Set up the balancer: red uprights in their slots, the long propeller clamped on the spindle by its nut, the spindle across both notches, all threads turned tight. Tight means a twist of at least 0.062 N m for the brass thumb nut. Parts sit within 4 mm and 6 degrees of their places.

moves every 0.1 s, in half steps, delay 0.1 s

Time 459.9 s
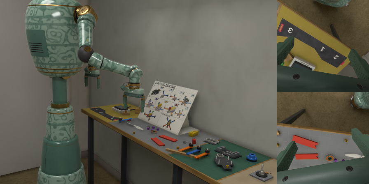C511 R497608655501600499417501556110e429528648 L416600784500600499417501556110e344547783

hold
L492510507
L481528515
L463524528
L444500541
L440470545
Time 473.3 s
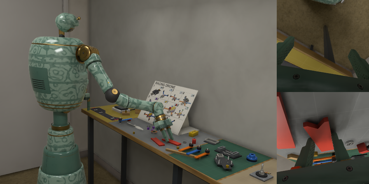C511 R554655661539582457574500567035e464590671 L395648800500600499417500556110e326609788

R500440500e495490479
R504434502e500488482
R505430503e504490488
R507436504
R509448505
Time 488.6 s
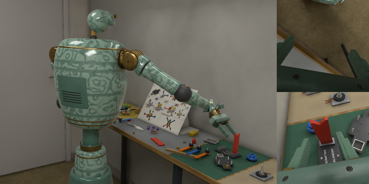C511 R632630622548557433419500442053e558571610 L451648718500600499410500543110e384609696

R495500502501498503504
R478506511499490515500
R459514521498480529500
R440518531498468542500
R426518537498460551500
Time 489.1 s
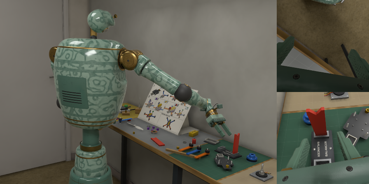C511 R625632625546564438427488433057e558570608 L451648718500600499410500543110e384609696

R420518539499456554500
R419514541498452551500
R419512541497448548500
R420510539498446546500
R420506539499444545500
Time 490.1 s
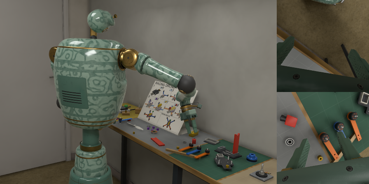C511 R582637647525591468541460418057e560558599 L451648718500600499410500543110e384609696

R419498536495438531500
R419498536492436528500
R417500537490436527500e487550520
R417504537489436526500e482558529
R416508539486436526500e480562542
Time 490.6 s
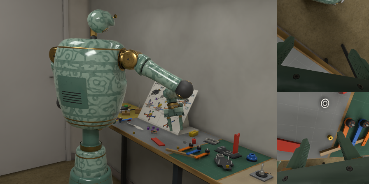C511 R559637657517595473589473462057e559565602 L451648718500600499410500543110e384609696

R416512539482438525500
R411520539481438524500
R416524539479442523500
R427524534479452518500e483540575
R446522525484464514500e492520566
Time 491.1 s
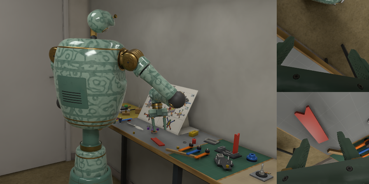C511 R536642668514592464597493521057e553582618 L451648718500600499410500543110e384609696

R473512513491482509500e499506536
hold
hold
hold
hold
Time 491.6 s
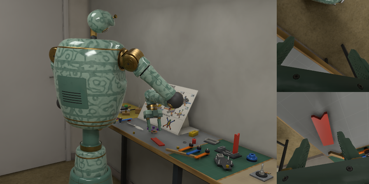C511 R531645670514591460594500533057e552585627 L451648718500600499410500543110e384609696

hold
R498500499
R499502497
hold
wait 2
R503510495500498500494
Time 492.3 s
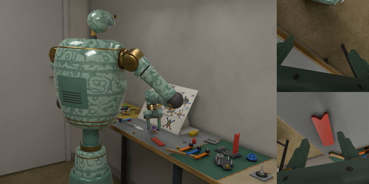C511 R531645670514591460594500533057e552585626 L451648718500600499410500543110e384609696

R507522488
R509532480501498498500
R510536478
R508534481501498498500
R508528486
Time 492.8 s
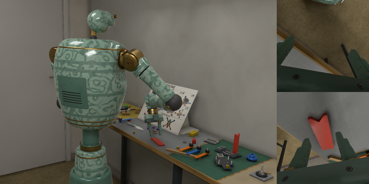C511 R533651666515591460594499534051e549587622 L451648718500600499410500543110e384609696

R505520491
R501514494
R499508497
hold
hold
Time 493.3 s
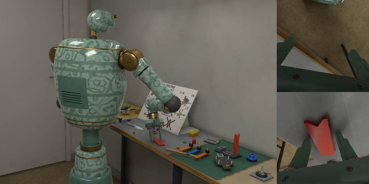C511 R534657664516591461594499535051e547589619 L451648718500600499410500543110e384609696

R500498500500500500460
R501498498500500500460
R500500500500500500460
R498500499500500500490
R498496499500500500490
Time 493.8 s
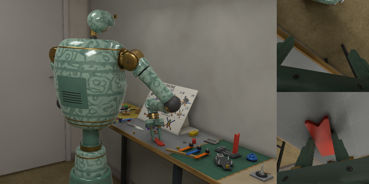C511 R534657664516591461594499535035e547588619 L451648718500600499410500543110e384609696

R500484500500500500490
R500468500
R501452498
R500444500
R500450500
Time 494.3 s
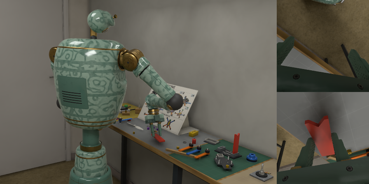C511 R534649664516591461594498535035e550585619 L451648718500600499410500543110e384609696

R501460498
R501476498
hold
hold
hold
R522490493500514491500e506490494
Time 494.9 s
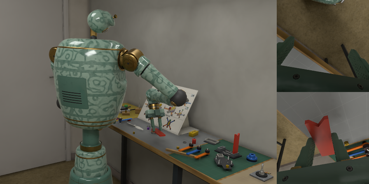C511 R534642664516591461594499535035e555580620 L451648718500600499410500543110e384609696

R547480484500530479500e516474488
R568472475501544469500e525458486
R580466473502554462500e531450485
R583466472501556460500
R582468474502554458500
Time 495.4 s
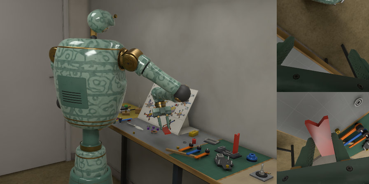C511 R548636659522587456597478504035e560572617 L451648718500600499410500543110e384609696

R579468474506554455500
R577472475506552455500
R577474475507552454500
R574476476508550452500
R573478478510548451500
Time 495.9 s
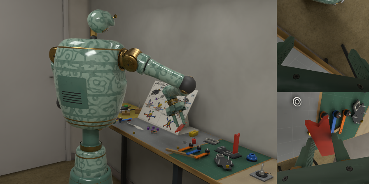C511 R570628652531578446570443456035e565561614 L451648718500600499410500543110e384609696

R570480479510546451500
R569482478511546449500
R569486478512544448500
R567488477514542448500
R564490478515540447500
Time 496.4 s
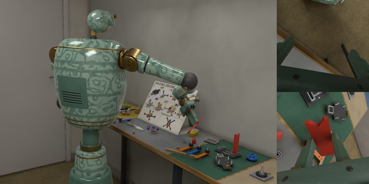C511 R590623645539568438511429430035e566556614 L451648718500600499410500543110e384609696

R560492477516540445500
R560494477517538443500
R558498477519534444500
R556502476519534442500
R554504475519532442500
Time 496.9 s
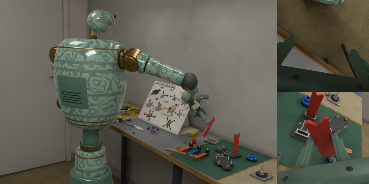C511 R607621639547555431450452428035e566557614 L451648718500600499410501543110e384609696

R552506475519530442500
R541506479517524450500
R529506484514516462500
R515504492509508480500
hold
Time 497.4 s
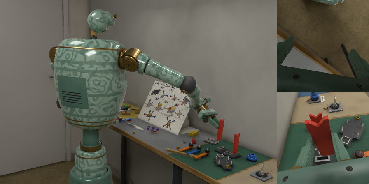C511 R620622632553543426420496440035e565561617 L451648718500600499410500543110e384609696

hold
R498498499
R498500499
R502506501
R505514503
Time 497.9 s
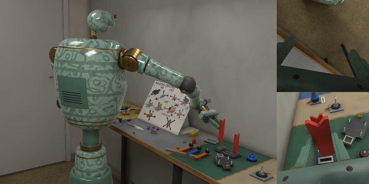C511 R620623632553543427419499441035e565562617 L451648718500600499410500543110e384609696

R506522506501502498500
R508526506
R508526506
R506524506
R504520505
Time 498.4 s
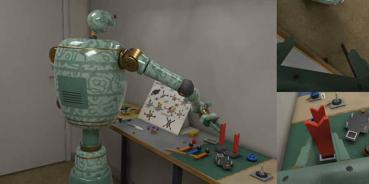C511 R623630633552542426418499442035e563566621 L451648718500600499410500543110e384609696

R501516503
R500512500
R498512499
R498510499
R500510500
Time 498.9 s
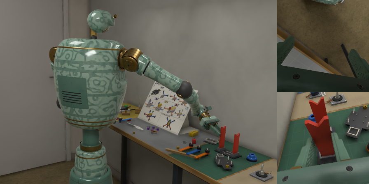C511 R623634634553542426419500442035e562569624 L451648718500600499410500543110e384609696

R499510502
R497508501
R498506499
hold
hold
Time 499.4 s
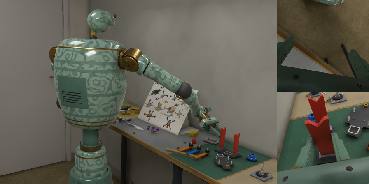C511 R623635634553542426419500442035e562571625 L451648718500600499410501543110e384609696

R498506499
R498508499
R499512502
R499514502
R498512499
R498510499
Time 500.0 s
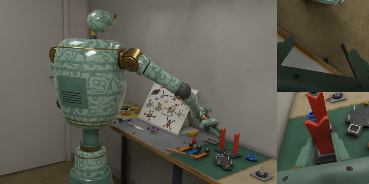C511 R623637634553542426419500442035e561572626 L451648718500600499410501543110e384609696

R498510499502500501500
hold
hold
R500508500
R500504500
R500500500
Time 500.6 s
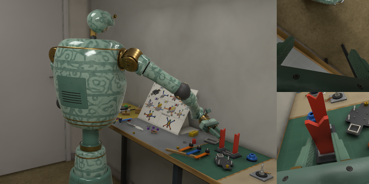C511 R623637634553541426419500442035e561572627 L451648718500600499410501543110e384609696

R500498500
R498496499
hold
hold
R497498501
R499500502500500500518
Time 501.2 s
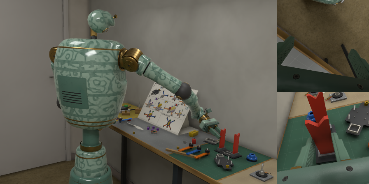C511 R623637634553542426419500442035e561572626 L451648718500600499410500543110e385609696

hold
hold
hold
R497498501 L496500503
R492490507 L477500513
R487480516 L455498528
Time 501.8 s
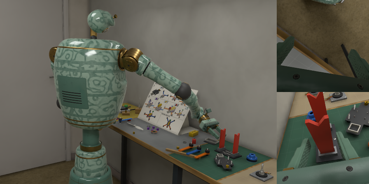C511 R623637634553542426419500442053e561572626 L451648719500600499410500543110e384609696

R480472525 L435490540
R470468527 L422480549
R450476509 L421470551
R435488490 L423462550e437478532
R436494479 L422458549e421460558
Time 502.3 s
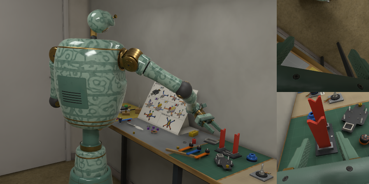C511 R615631639553543427419500442053e562570623 L433644730501600499410501543110e370607700

R449498482 L424458548e412444571
R470500488 L434466542e426450553
L451476533e452466526
L473486517e476484510
R501500498
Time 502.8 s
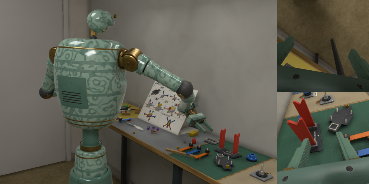C511 R604630636553542427419500441053e562568617 L415634742500600499410501543110e351596713

hold
hold
hold
B500501495
B501504485
B503507474
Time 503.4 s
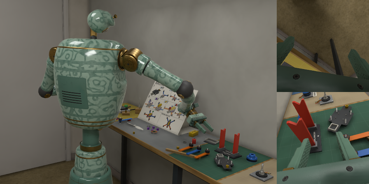C511 R604630635552542426418500442053e562568616 L414634742500600499410500543110e350595714

B504510463
B505513454
B506515446
B507517439
B508518433
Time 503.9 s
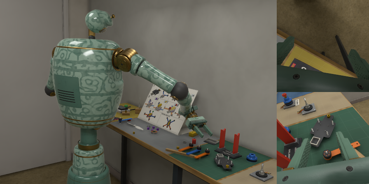C511 R596630614541542419411500455053e551568603 L425634749500600499417500556110e357595731

B508519428
B509521424
B509522422
B509521422
B509520423
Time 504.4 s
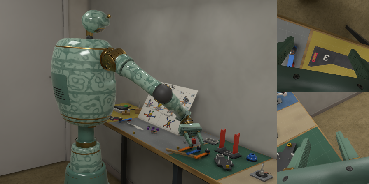C511 R573630581517542411402500481053e527568582 L446634758500600499436500577110e376595759

B509520426
B508519431
B507518436
B506516443
B505513451
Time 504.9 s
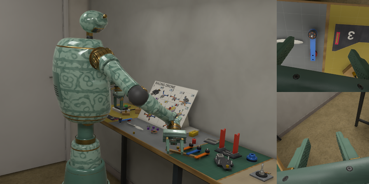C511 R543630555492542410400500509053e499568568 L469634760499600499460500591110e402595780

B504510461
B503508471
B502506480
B501503491
hold
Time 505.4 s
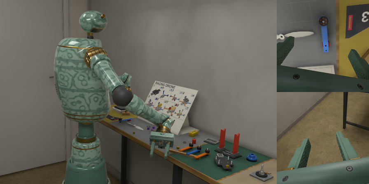C511 R525630545479542412403500523053e483568564 L480634758499600499473500596110e416595787

hold
hold
hold
L508504489500516500460
L518510475500532500460
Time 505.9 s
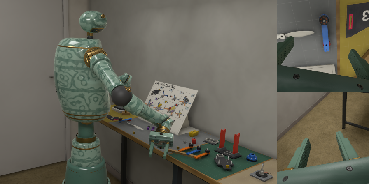C511 R525630545479542412403500523053e483568564 L480634758499600499473500596110e417595788

L525516466500546500460
L531518460500556500480e531522462
L533518454501562498500e534522457
L533520454501562498500e534516462
L533520456500560500500e534512466
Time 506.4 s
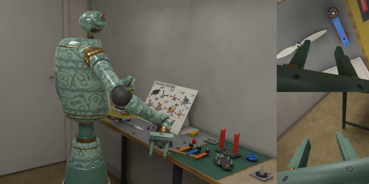C511 R525630545479542412403500523053e483568564 L487638749499600500518500598050e425600779

L533518456500560500500e536510467
L533518456501560498500
L532518458501560498500
L526516464500550500500
L521512473498538499500
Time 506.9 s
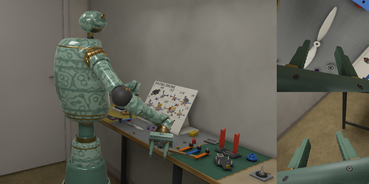C511 R525630545479542412403500523053e483568564 L496644736500600500569500572050e435602771

L511506483498522499500
L503500495
hold
hold
hold
hold
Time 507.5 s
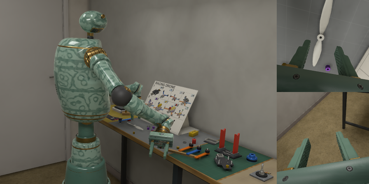C511 R525630545479542412403500523053e483568564 L499645732500600500581500558050e438602769

L497512501500500500482
L496526500
L494536499
L492542498
L494538499
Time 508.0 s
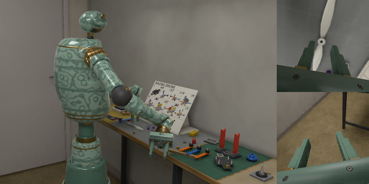C511 R525630545479542412403500523053e483568564 L498652732500600500581501558032e437603768

L497530501
L499522502499498502500
L498514499
L500506500
hold
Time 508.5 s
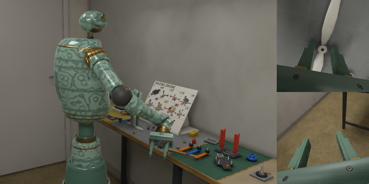C511 R525630545479542412403500523053e483568564 L498659732499600499581502559032e435603767

hold
L500498500501500498482
hold
L498500499
hold
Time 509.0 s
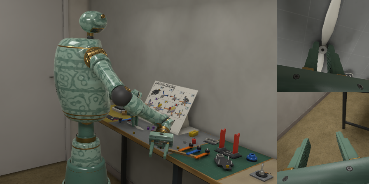C511 R525630545479542412403500523053e483568564 L498659732499600500581501559017e435603768

L500498500
L500484500500502500496
L500466500
L500452500
L500444500499498502500e507498499
L499448502
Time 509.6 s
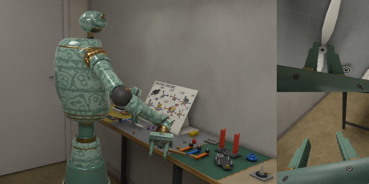C511 R525630545479542412403500523053e483568564 L498652732500600500581500558017e436603768

L498462499
L500478500
hold
hold
hold
